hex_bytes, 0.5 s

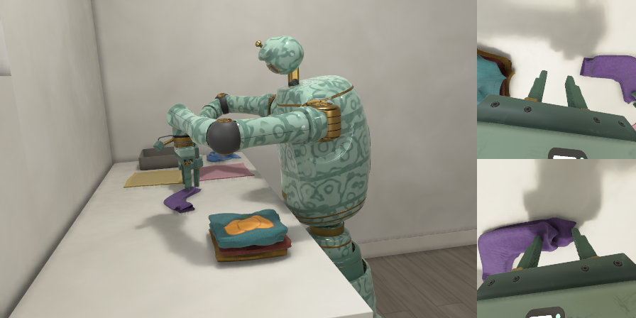R -219 455 1612, -3 100 -5, 46 6 88, 56. L -190 349 1285, 0 100 0, -31 0 95, 35. Base. Camera 1282, -1 22 98, 100 6 0

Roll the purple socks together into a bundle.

8058008368008008007E4800800800800800800AF7800800800
